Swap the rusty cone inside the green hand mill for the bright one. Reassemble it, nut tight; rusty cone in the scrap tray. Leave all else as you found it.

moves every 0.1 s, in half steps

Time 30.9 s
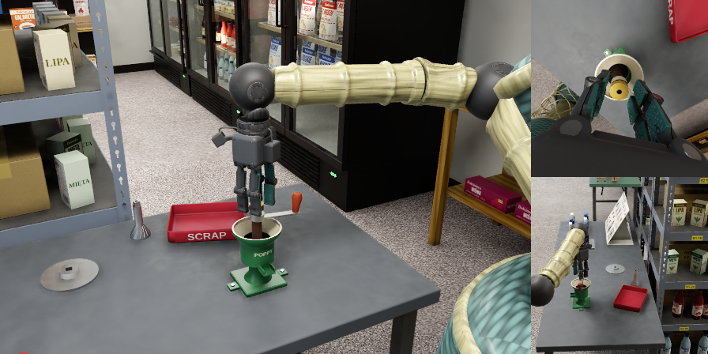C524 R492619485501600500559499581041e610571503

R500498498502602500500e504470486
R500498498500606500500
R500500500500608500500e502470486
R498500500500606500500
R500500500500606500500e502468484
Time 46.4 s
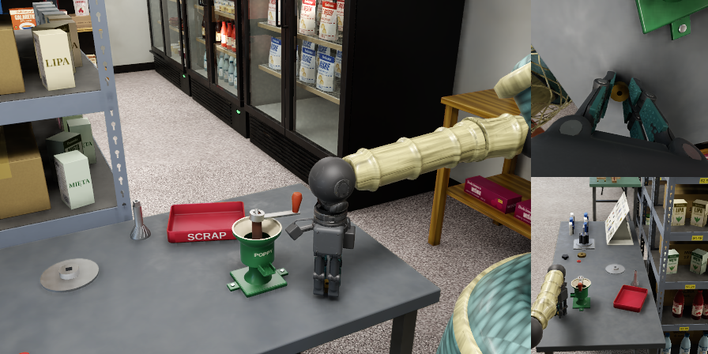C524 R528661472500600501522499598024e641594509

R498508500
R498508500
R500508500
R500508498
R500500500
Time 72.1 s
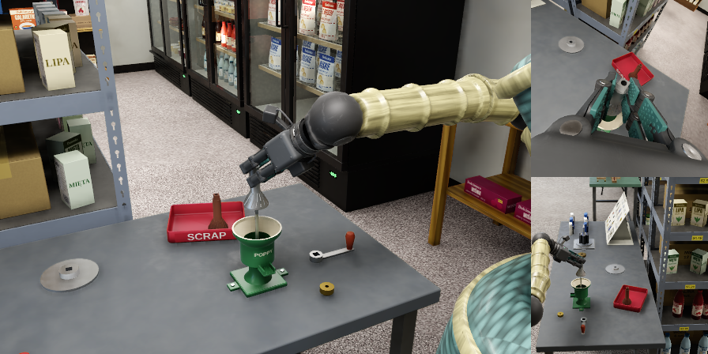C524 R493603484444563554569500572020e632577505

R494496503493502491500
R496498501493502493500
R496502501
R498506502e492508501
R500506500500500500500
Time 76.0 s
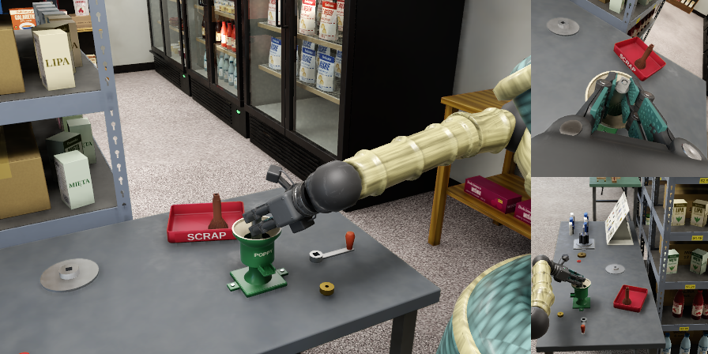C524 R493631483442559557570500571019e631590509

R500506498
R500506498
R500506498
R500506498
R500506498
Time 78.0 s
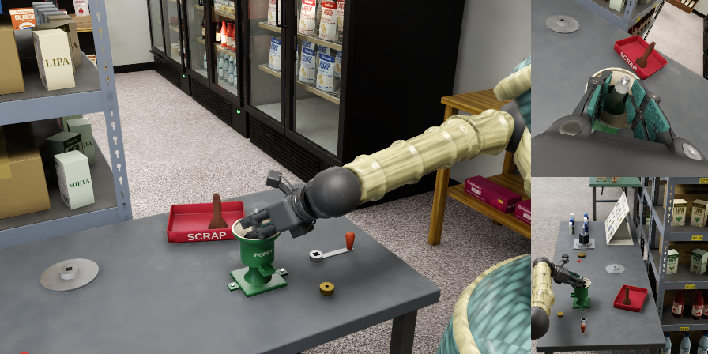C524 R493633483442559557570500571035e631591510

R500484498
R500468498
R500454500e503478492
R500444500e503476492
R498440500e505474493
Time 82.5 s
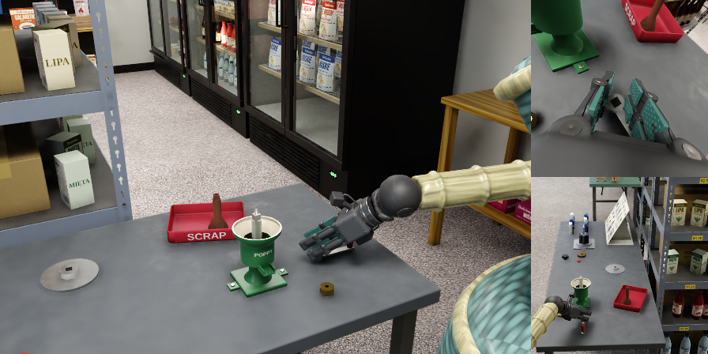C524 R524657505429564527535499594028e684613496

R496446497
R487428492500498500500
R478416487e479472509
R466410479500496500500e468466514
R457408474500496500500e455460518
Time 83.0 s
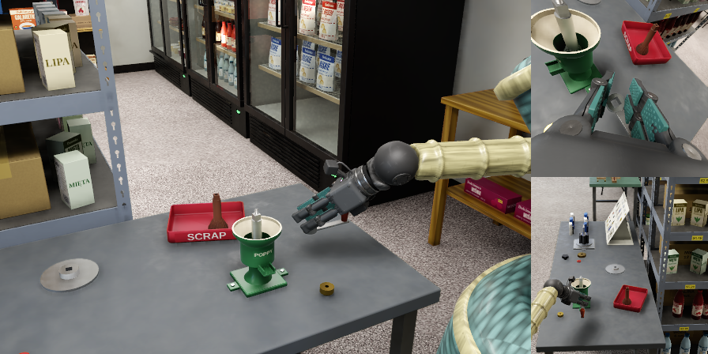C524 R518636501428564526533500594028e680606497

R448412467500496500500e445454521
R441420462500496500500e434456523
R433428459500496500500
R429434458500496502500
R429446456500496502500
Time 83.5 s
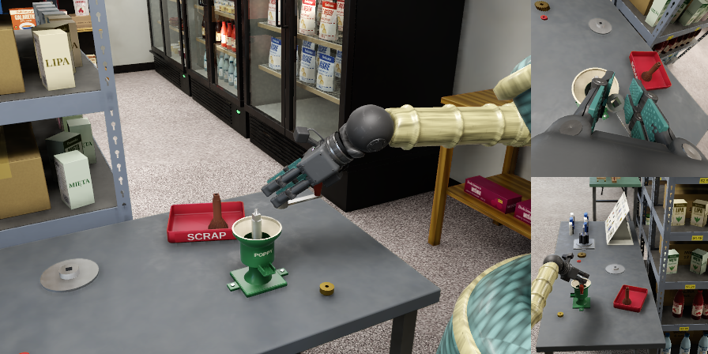C524 R501616491427564523530500595028e662593503

R435460459e425464514
R448480467e438478512
R463500477e456494510
R480506487e477496505
R493504495500498500500e492498501
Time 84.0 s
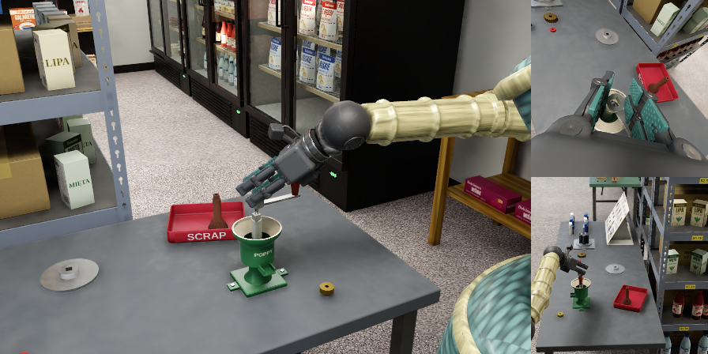C524 R491614485426564522529500596028e648587506

R498500498
hold
hold
hold
R502504500503500505500
R504508501505500511500
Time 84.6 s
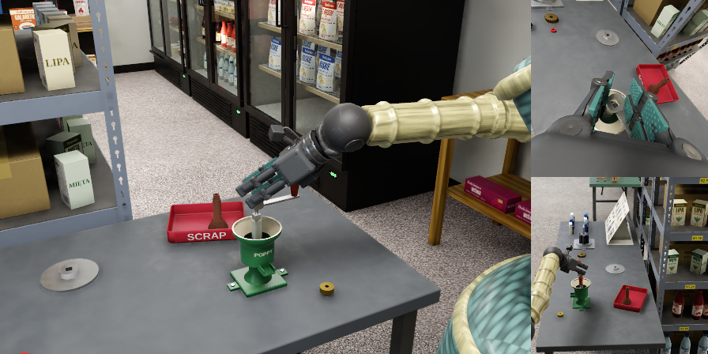C524 R491614485425562523529500596028e648588506

R506510499506502513500
R506510497506500513500
R505510497503500510500
R504510499501500506500
R502510498
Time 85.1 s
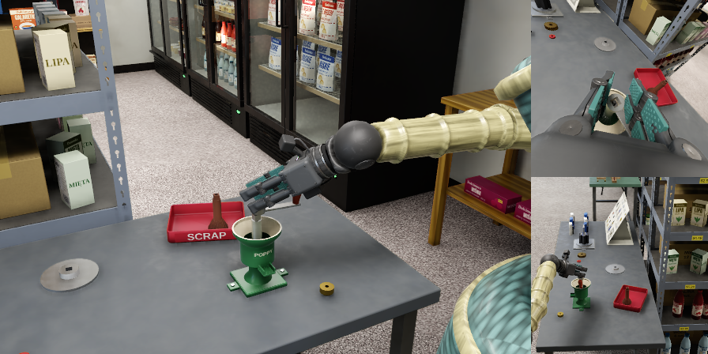C524 R492617485420554525529499596028e653592506

R500512498
R496508499
R494502501
R492502501
R492502501500500498500
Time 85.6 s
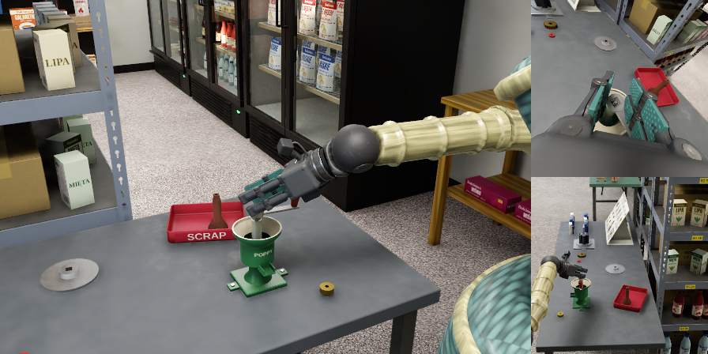C524 R491619485420555525529500596028e652593506

R492500503499500494500
R492498503497500490500
R490498503498502486500e475484503
R492500503498502488500e475488503
R496502501499500492500
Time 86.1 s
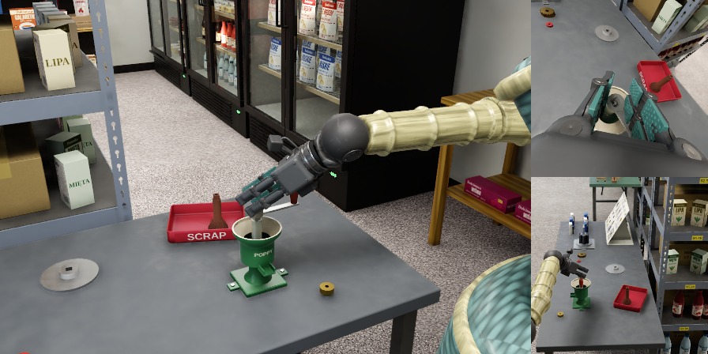C524 R490619485427564523530499596028e647589506

R502504498
hold
R502500500
hold
hold
hold
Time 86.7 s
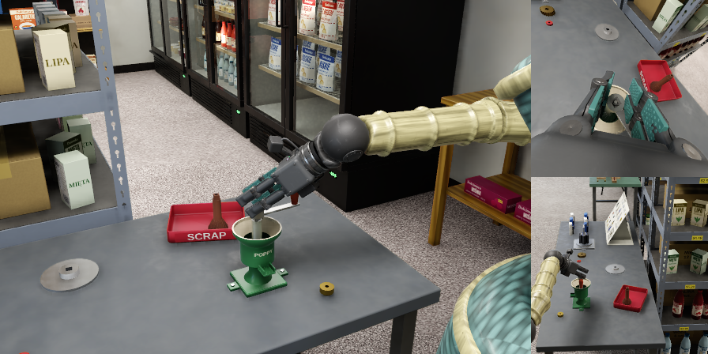C524 R491619485427564523529499596028e647589506

R500504498
R500508498
R500508500
R500508500
R500508500
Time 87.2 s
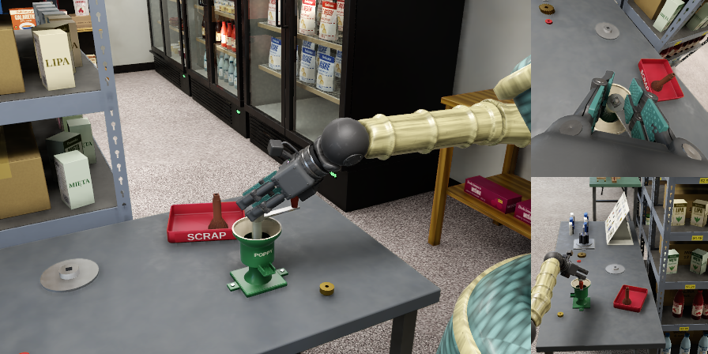C524 R491621485427564523529499596028e647590507

R500508500
R500512500
R500500500
hold
hold
hold
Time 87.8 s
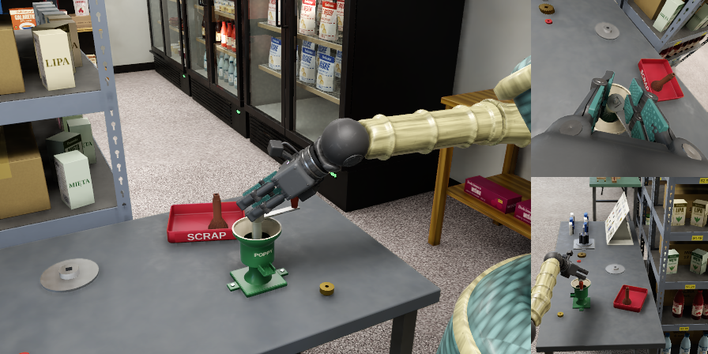C524 R491621485427564523529499596028e648589507

hold
hold
R500500500500500500519
hold
hold
hold
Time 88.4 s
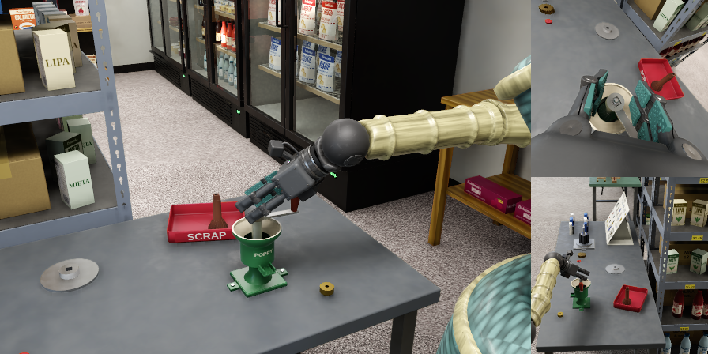C524 R491622485427564523529499596047e648590506

hold
hold
R500496498
R500486498
R503474496
R515464494499500496500
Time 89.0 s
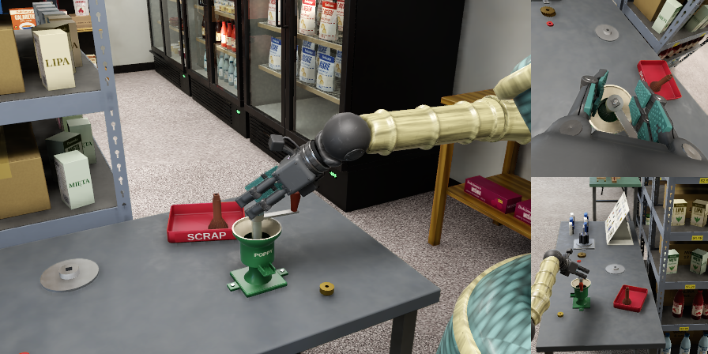C524 R491618485427564523529499596047e648588506

R534466488497500490500e521482491
R563488478496498481500e538488487
R585514471494498473500e545490484
R593538470489498460500e536488487
R589556470487496450500e513490494
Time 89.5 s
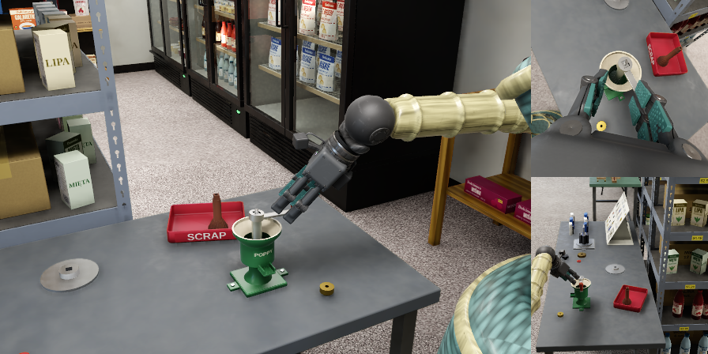C524 R511620478444581517527498596047e657584502

R580572473486494442500
R570586477484494439500
R555596481484496441500e450496513
R540600485487496450500e443506517
R528596490489496460500e449514517
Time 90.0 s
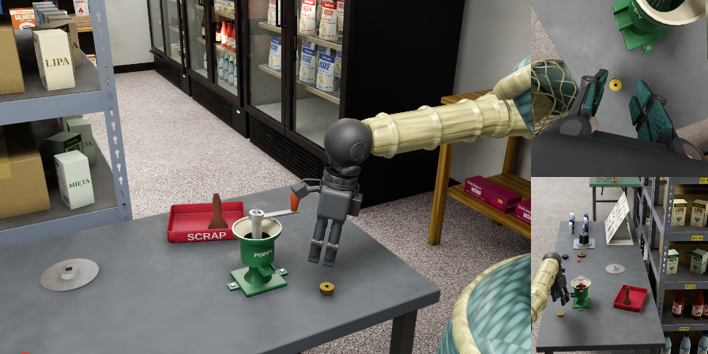C524 R526644473488599503522499598047e649583504

R517582494492498473500e458518514
R508562497496500483500e470520512
R502544498497500490500
R500522498
hold
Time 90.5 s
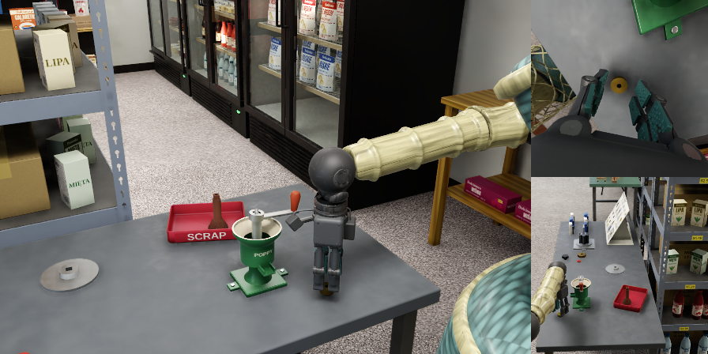C524 R528656473500600499522500598047e642587507

hold
hold
R500514498502498500500
R500528498
R498530498
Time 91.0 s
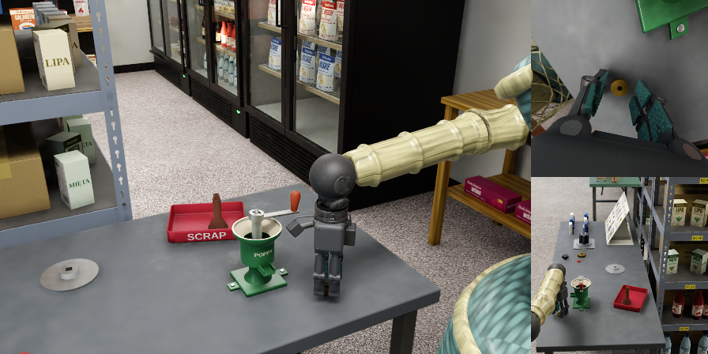C524 R528660472500600500521500598047e642588507

R498522500
hold
hold
R500500498
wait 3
R498500500
hold
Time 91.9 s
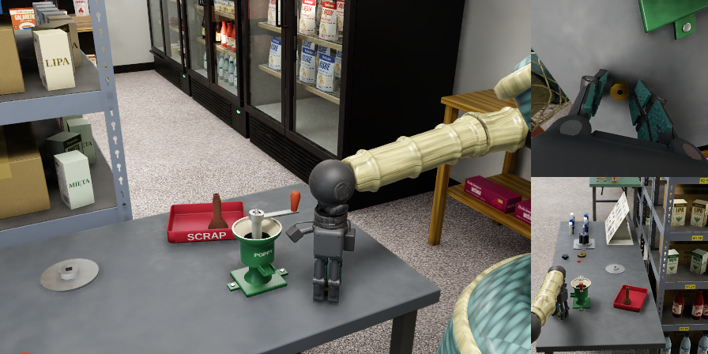C524 R528662472500600500521500598047e641589508

R500500500
R500500500
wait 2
R500500500500500500460
R500500500500500500460
R500500500500500500460
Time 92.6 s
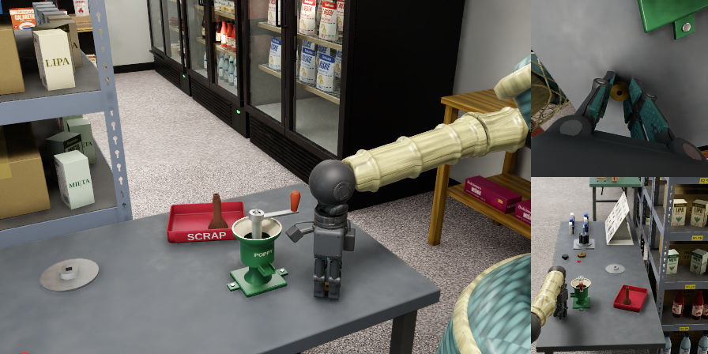C524 R528662473500600500521500598025e641589508

R500500500500500500474
hold
hold
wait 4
R498492498
R498482498
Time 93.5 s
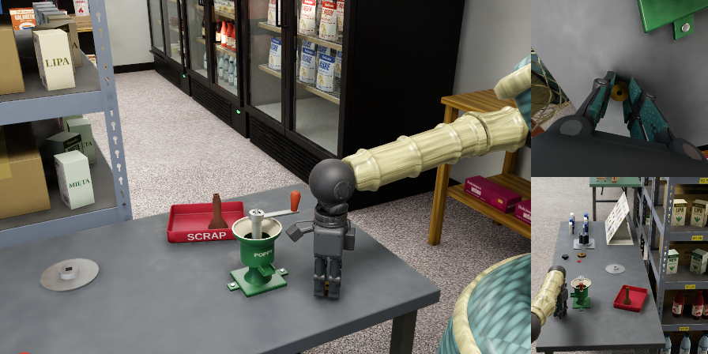C524 R528661472500600500521500598024e641589508

R498464500e501488496
R498444502e503482494
R492424503e497470492
R483408504e489460488
R473400506e479456489
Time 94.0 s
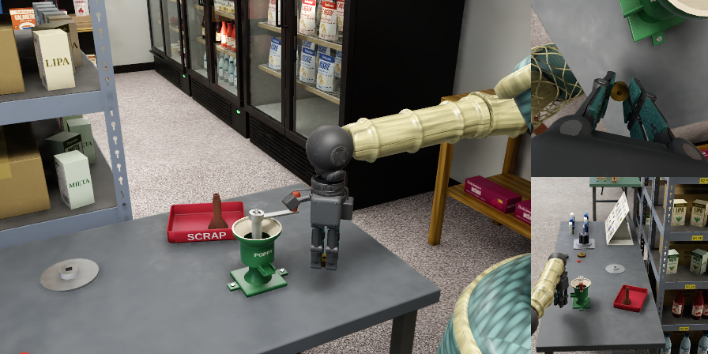C524 R525643473500600500521500598024e641582506

R462400511e467454489
R449404515e455454490
R437414520e443458490
R426424522e433462491
R418438525e422468491
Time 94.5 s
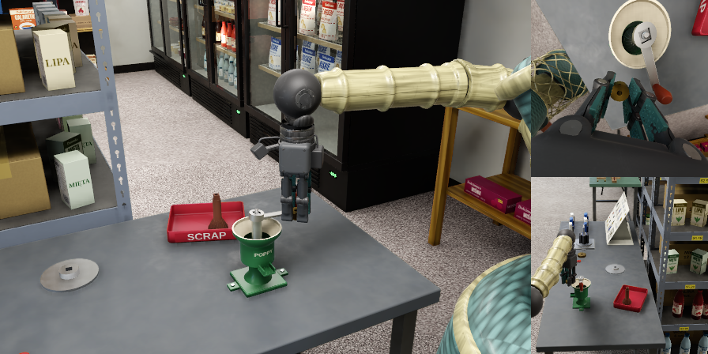C524 R510619479500600500521500598024e628571503

R416454527e422476493
R420472525e426486494
R437494522
R456512514
R477516507
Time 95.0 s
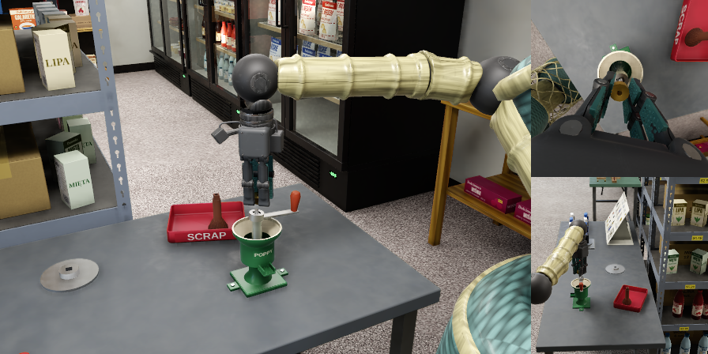C524 R493616484500600500521500598024e611568502

hold
R500502500
hold
hold
R500500498504500503500
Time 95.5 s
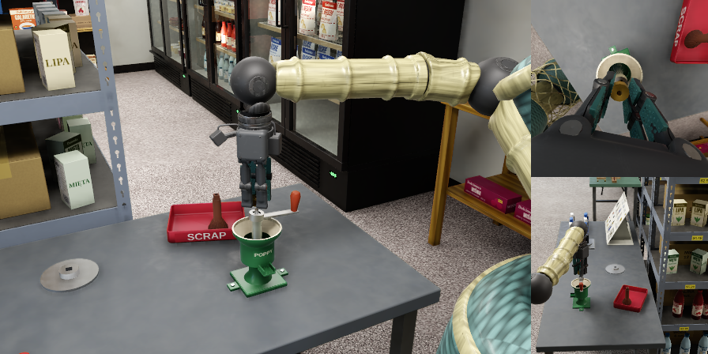C524 R492617485500600501521499598024e610568502

R500500498507500509500
R502500498510500514500
R502500498510500514500
R501502496511500512500
R501502496509500511500e520506505
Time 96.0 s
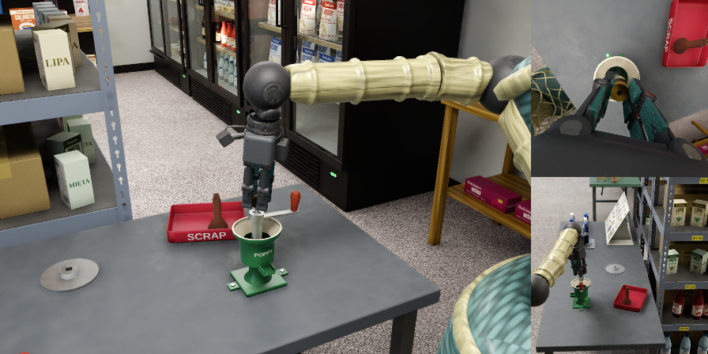C524 R492617484489599510521492597024e616567502

R502504498
R504508499501500504500
R500510498502500502500
R500508498
R498506500
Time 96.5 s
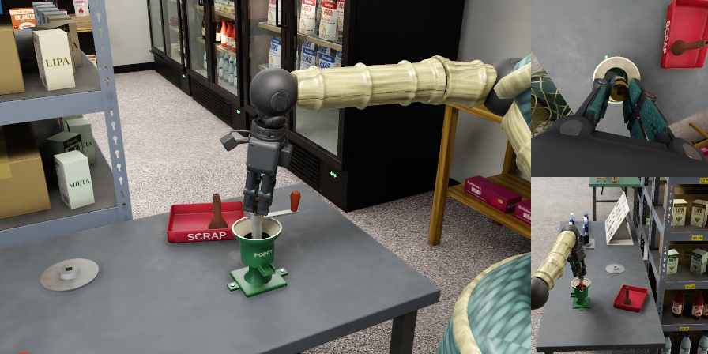C524 R493619484486598512521491597024e618569503

R498502502
R495500503
R495500503498500498500
R494500503495500493500
R494500503490500486500
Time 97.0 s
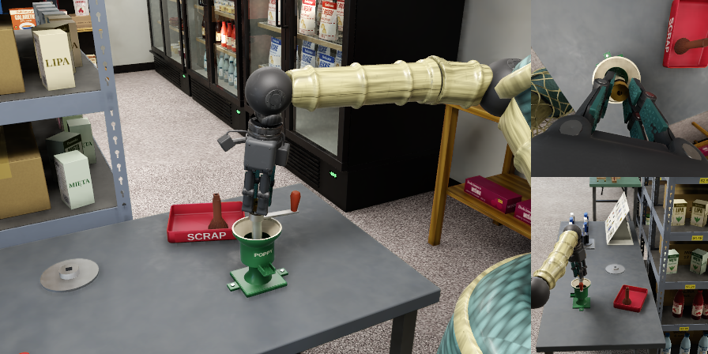C524 R493619484490599508521494598024e616569503

R491502505488500484500
R494502503488500484500
R496502501493500491500
R498504500
hold
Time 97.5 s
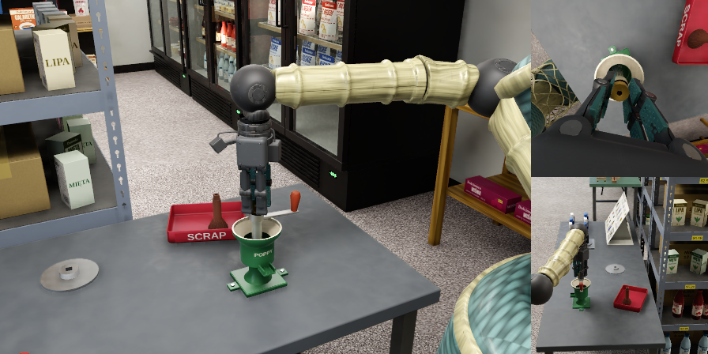C524 R492620485500600501520499598024e610569503

hold
hold
R498500500500508502500e502506502
R498500500500522500500e502502500
R498500500502554500500
R498500500502588502500e504474488
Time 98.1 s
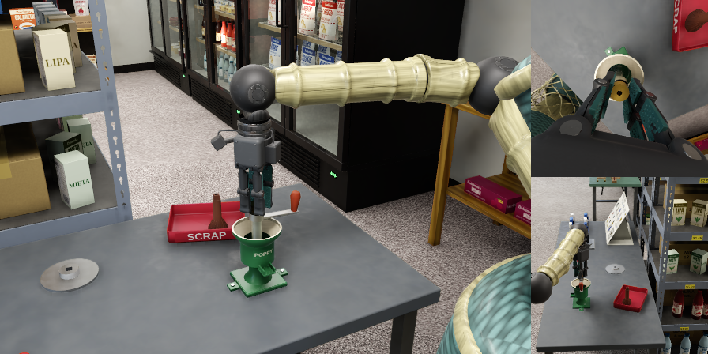C524 R492620485500600501547499588024e610568502

R498500500502604500500
R498500500502608500500e500466484
R498500500502608500500
R498500500502606500500e501462480
R498500500502606500500
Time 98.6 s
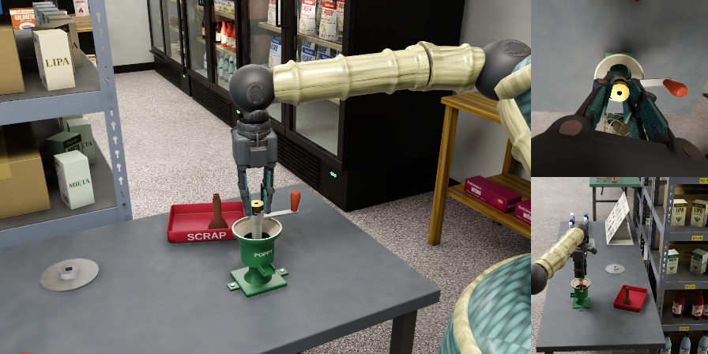C524 R492620485501600500600499509024e611559498

R498500500502606500500e499462478
R498500500502608500500
R498500500502610500500e497460475
R498500500502612500500
R498500500500612500500e494456469
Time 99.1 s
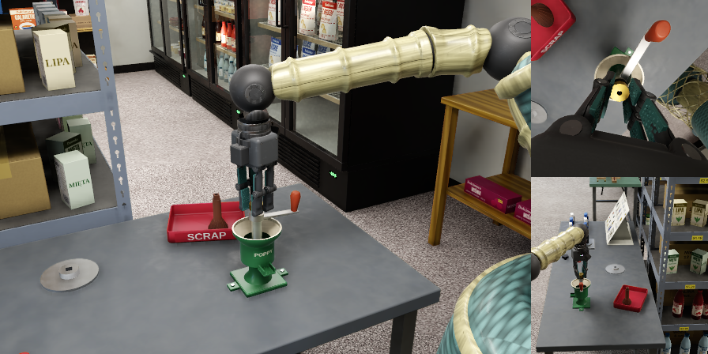C524 R492620485501600499559499420024e610548491

R498500500500612500500
R498500500502612500500e493454465
R498500500500612498500
R498500500500612500500e490452458
R498500500502612500500
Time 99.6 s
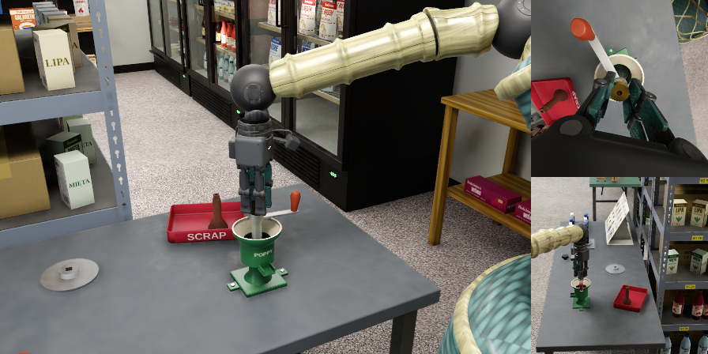C524 R492620485500600499461499408024e609536481

R498500500500612500500e484450451
R498500500500612500500
R498500500500612500500e478448442
R498500500500612500500e474450440
R498500500500612500500e470450435
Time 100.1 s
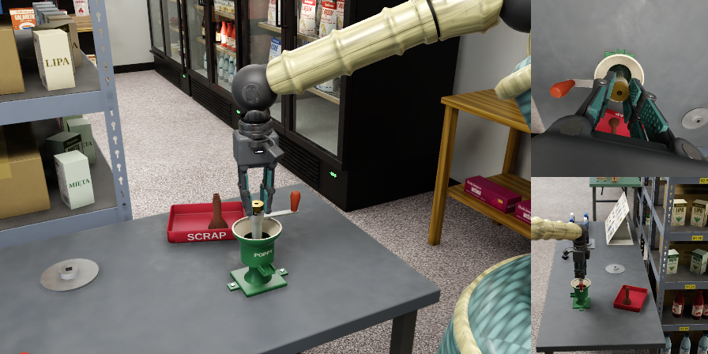C524 R492620485499600499401499488024e604522467

R498500500500612498500e465450429
R498502500502612500500
R498502498502612500500e456456419
R498502500500612498500
R498502500500604500500e452468421
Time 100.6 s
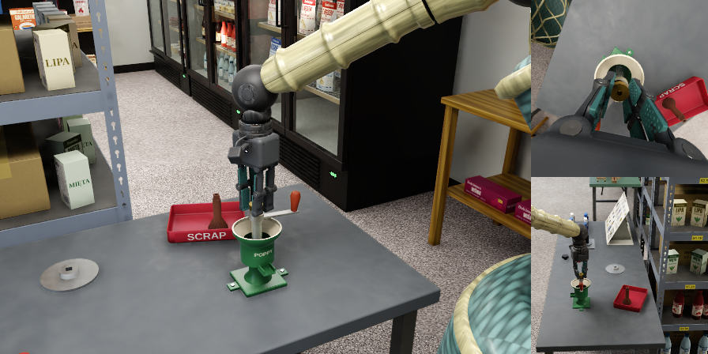C524 R492620485499600500439499579024e593510447

R498502500502592498500
R498500500502562498500e467484449
R498500500502528500500
hold
hold
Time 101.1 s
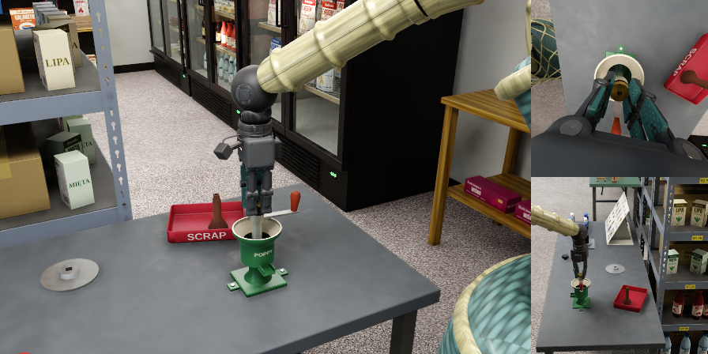C524 R492620485499600500473499596024e586506436

R498502500500490500516
R498502500500476500500
R498502500500442500500
R500498498500406500500e543524568
R500498500500390500500e551534586
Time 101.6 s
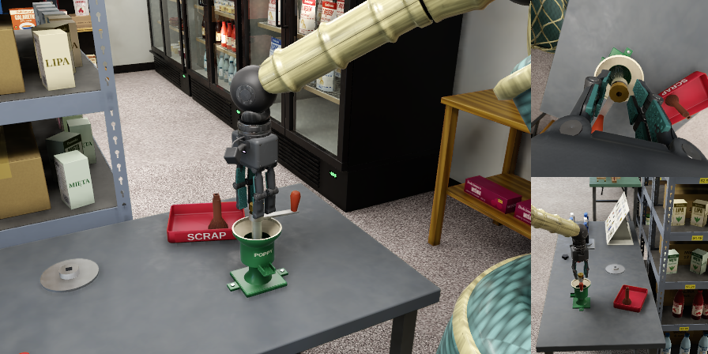C524 R492620485499600500429499570040e592509445

R500500500500388500500
R498500500500388500500e544546581
R500500498500388500500
R502500500500390500500e534552573
R500500500500390500500
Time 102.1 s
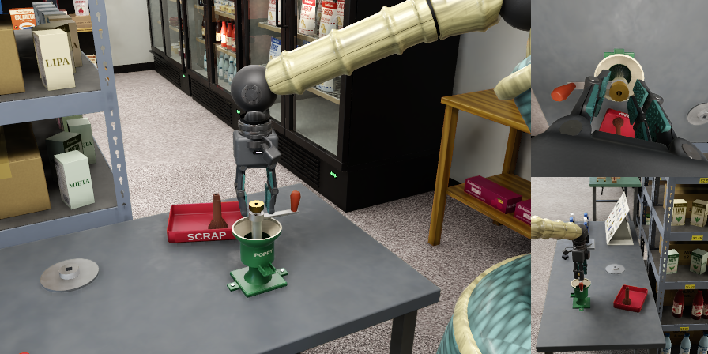C524 R492620485499600500403499474040e603521466

R498500500498388500500e523554566
R498500498498388498500e518556561
R500502500500388500500
R500500500500390500500e514552548
R500498498500390500500
